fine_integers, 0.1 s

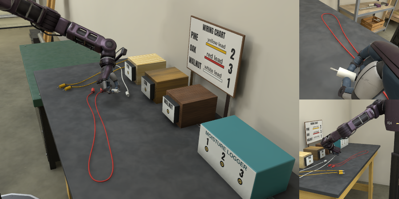R 213 -523 59, -27 -48 -83, -88 48 0, 3, tips 15 27 90, 15 48 92, 6 38 53, -8 35 47, -18 35 43. Base. Camera -826 -738 586, 88 6 -46, 8 -100 2
21307,-52267,5899,13268,-22430,3982,338,1463,2684,8998,1528,4811,9174,560,3752,5300,-812,3531,4739,-1837,3519,4257,0,0,0

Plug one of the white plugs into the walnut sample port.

20918,-52559,6128,14123,-21813,4252,26,1569,3410,8692,1649,4086,8826,560,3703,5363,-818,3550,4723,-1812,3531,4236,-1,-1,0
